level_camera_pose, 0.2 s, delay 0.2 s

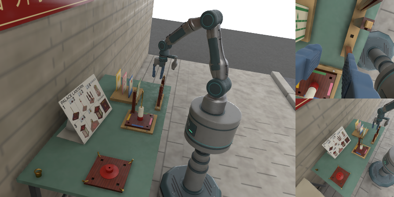R 174 734 1558, -1 100 -1, 98 1 -18, 38. Base. Camera 985, 6 51 86, 99 -11 0
R543683639499600499598501482038 B500500500

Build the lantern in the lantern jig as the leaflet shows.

R556685653499600500598501482038
